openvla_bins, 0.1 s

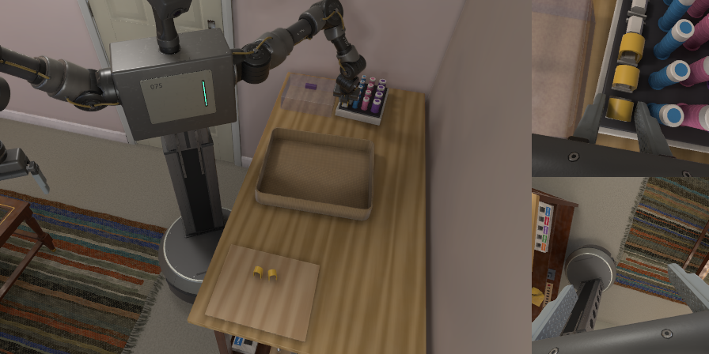R -592 40 921, -1 66 75, -96 21 -20, 110. L 376 -359 1806, 17 21 96, 94 27 -22, 36. Base. Camera 1194, 1 -66 -75

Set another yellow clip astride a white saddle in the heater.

128 128 128 128 128 128 255 128 123 123 128 128 128 84 128 128 128
